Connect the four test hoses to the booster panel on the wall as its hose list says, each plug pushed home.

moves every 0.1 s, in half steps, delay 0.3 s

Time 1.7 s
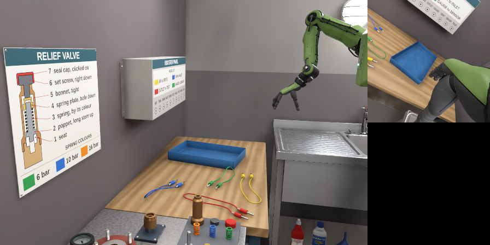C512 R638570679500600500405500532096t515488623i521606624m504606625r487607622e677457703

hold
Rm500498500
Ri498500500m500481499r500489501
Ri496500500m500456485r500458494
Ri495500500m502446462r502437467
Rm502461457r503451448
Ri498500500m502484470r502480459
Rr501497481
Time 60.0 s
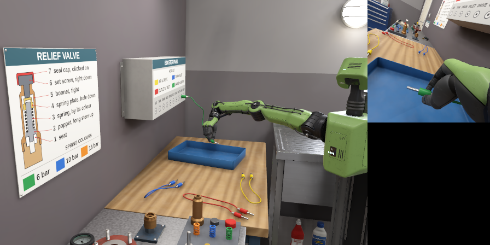C512 R542621699501595470437477425002t515536624i515561625m506545562r490543556e603575683

R501460499e500458500
R501454499e500454500
R500446500e499452499
R500442500e497452497
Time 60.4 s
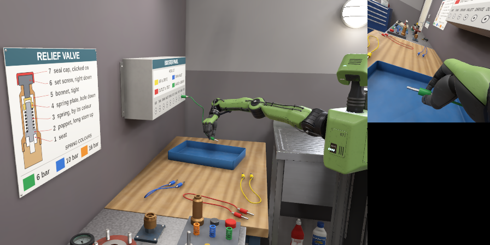C512 R541616699501595470437477425002t515536624i515561625m506545562r490543556e603570683

R500448500e499454499
R501452499e499454499
R501456499e500454500
R501456499e500454500
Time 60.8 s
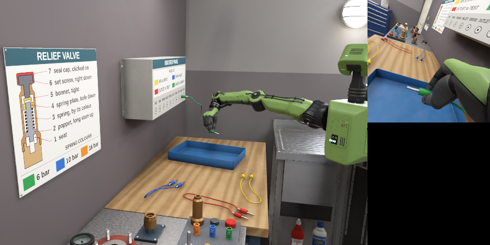C512 R542605699501595470437477425002t516536624i515561625m506545562r490543556e603561683

R500454500e500454500
R500452500e499454499
R500452500e499454499
R500456497e500454500
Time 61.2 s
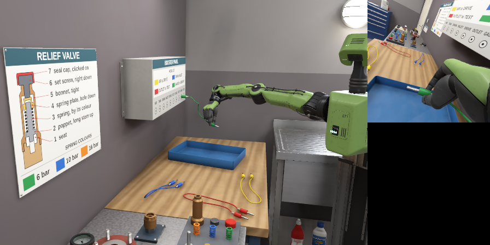C512 R542596699501595470438477425002t516536624i515561625m506545562r490543556e603551683

R500454497e500454500
R501456499e500456500
R500454500e499456499
R500456500e499456499
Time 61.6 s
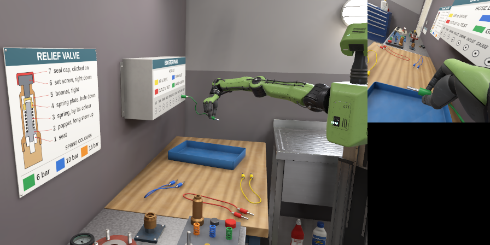C512 R541586699501595470437477425002t516536624i515561625m506545562r490543556e603542683

R500456500e500456500
R501456499e500456500
R501454499e500456500
R501456499e500456500
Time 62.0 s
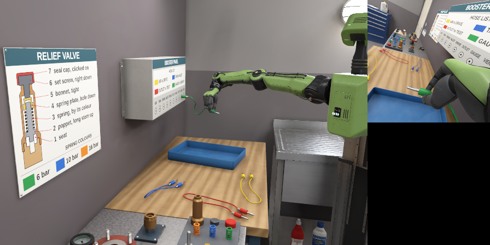C512 R541577699501595470437477425002t516536624i515561625m506545562r490543556e603532683

R500454500e499454499
R501454499e499454499
R501454499e500454500
R501454499e500454500
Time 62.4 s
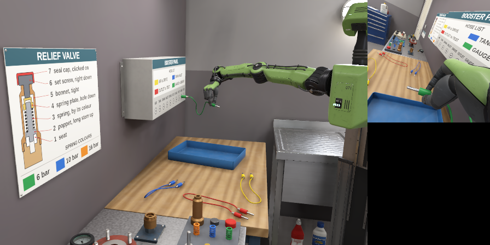C512 R542568699501595470438477425002t516536624i515561625m506545562r490543556e603523683

R500452500e499454499
R500454500e499456499
R501456499e499456499
R501458499e500456500
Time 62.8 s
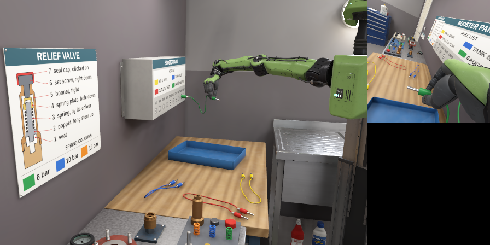C512 R542558699501595470438477425002t516536624i515561625m506545562r490543556e603514683

R501458499e500456500
R500462500e500458500
R500468500e501460501
R500476500e501472501
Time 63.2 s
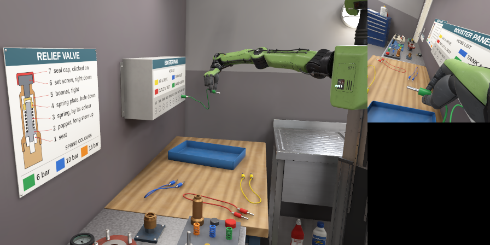C512 R542549699501595470438477425002t516536624i515561625m506545562r490543556e603505683

R501486499e500484500
R501494499
hold
hold
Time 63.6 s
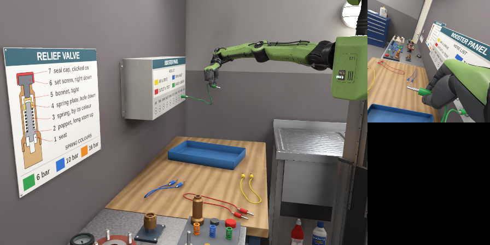C512 R542542699501596470437477425002t516536624i515561625m506545562r490543556e603497683

hold
hold
R494502513503510503500
R488506529503520505500
R484510545505530510500
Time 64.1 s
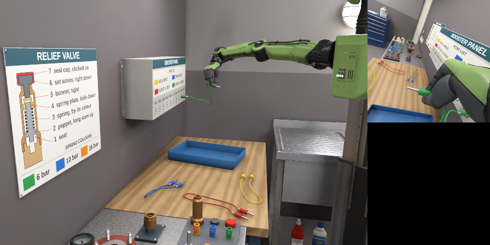C512 R542542699501595470437477425002t516536624i515561625m506545562r490543556e603496683

R481512555506534511500e513514509
R478514558506536511500e510520506
R478516558506538511500
R474510560506538511500
